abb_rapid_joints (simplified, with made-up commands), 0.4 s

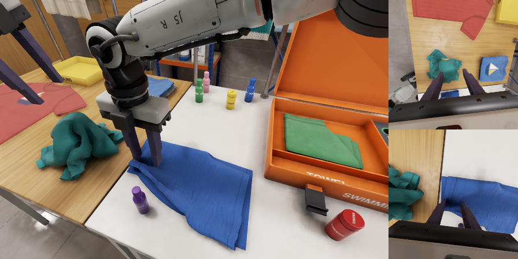R joints 124 -9 -122 75 -44 69 90, 439 82 840, 0 1 -100, -42 -91 -1, 46. L joints 129 46 -111 80 113 -90 -74, 538 291 982, 19 -9 -98, 94 -26 20, 60. Torso joints 202. Base. Head -5 42. Camera 153 -7 1178, 74 -7 -67, -9 -100 0
T_ROB_R: MoveAbsJ [124.3,-9.4,-121.6,74.6,-44.1,69.5,90.3], v10, fine, tool0;
T_ROB_R: g_MoveTo 46.0;
T_ROB_L: MoveAbsJ [129.0,46.2,-111.4,80.5,113.1,-90.2,-73.8], v10, fine, tool0;
T_ROB_L: g_MoveTo 60.3;
Set_torso [202.0];
Set_base [0.0,0.0,0.0];
Set_head [-5.0,42.1];

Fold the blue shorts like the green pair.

T_ROB_R: MoveAbsJ [122.8,-8.9,-122.4,71.8,-44.7,70.6,87.9], v50, fine, tool0;
Set_base [0.0,-0.1,0.0];
